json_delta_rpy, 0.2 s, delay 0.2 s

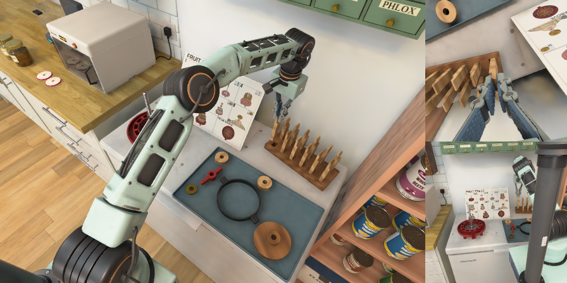R 705 -118 189, 7 -1 -100, 25 97 1, 6. Base. Camera 27 -236 815, 55 32 -77, 51 -86 1

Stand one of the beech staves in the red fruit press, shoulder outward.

{"arm": {"position": {"x": -29.4, "y": 40.9, "z": 5.0}, "rotation": {"roll": -0.4, "pitch": -0.1, "yaw": 15.2}, "grip": 0.00}}
